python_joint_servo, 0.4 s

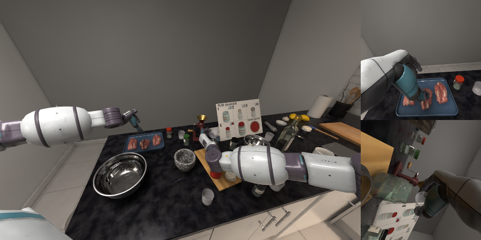R joints 93 23 -114 100 -23 -65 37, 806 63 1060, 94 -32 -13, 33 94 12, 45, tips 21 25 154, 30 89 155, 6 91 155. L joints 75 88 -75 117 34 -55 107, 654 533 1114, 45 -19 -87, -64 -75 -17, 73, tips 22 -11 154, 30 -105 155, 6 -104 155. Torso joints 551. Base. Camera 135 33 1555, 80 31 -51, 37 -93 0
right.servo_j([1.627, 0.397, -1.988, 1.742, -0.395, -1.135, 0.643])
right.gripper.move(0.045)
right.move_thumb(0.021, 0.025, 0.154)
right.move_index(0.030, 0.089, 0.155)
right.move_middle(0.006, 0.091, 0.155)
left.servo_j([1.313, 1.529, -1.304, 2.046, 0.588, -0.952, 1.871])
left.gripper.move(0.073)
left.move_thumb(0.022, -0.011, 0.154)
left.move_index(0.030, -0.105, 0.155)
left.move_middle(0.006, -0.104, 0.155)
torso.move(0.551)
base.move(0.000, 0.000, 0.000)

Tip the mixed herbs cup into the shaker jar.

right.servo_j([1.539, 0.416, -1.775, 1.730, -0.188, -1.213, 0.887])
right.gripper.move(0.041)
right.move_thumb(0.021, 0.028, 0.153)
right.move_index(0.030, 0.088, 0.155)
right.move_middle(0.006, 0.090, 0.155)
left.servo_j([1.314, 1.530, -1.304, 2.047, 0.588, -0.952, 1.871])
left.move_middle(0.006, -0.105, 0.155)
